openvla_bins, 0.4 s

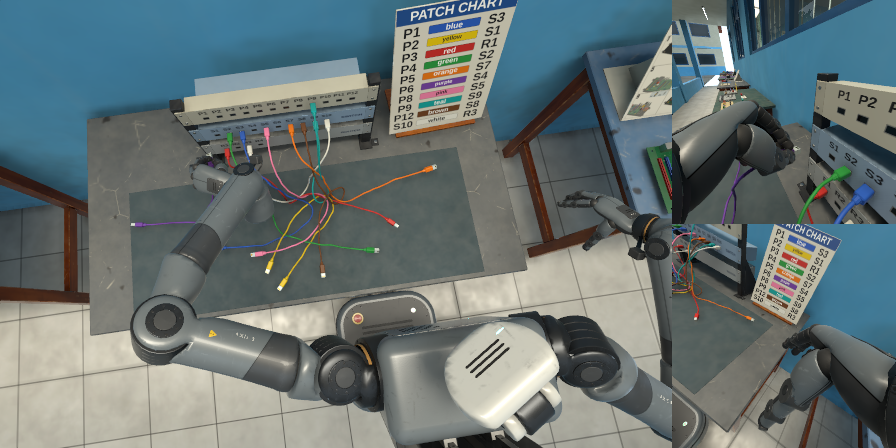R 596 0 993, -28 32 91, -32 -92 22, 96, tips 17 -13 122, 29 106 123, 6 107 125, -18 107 121. L -318 -156 1015, -22 -47 85, 96 5 28, 2, tips 19 -37 123, 24 -52 123, 6 -59 125, -14 -43 56. Base. Camera 1196, 0 -21 -98

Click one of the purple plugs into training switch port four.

128 128 128 128 128 128 255 128 128 128 128 128 128 128 128 128 128 128 128 195 119 136 128 131 146 0 128 127 127 128 128 128 128 128 128 128 128 128 128 128 128
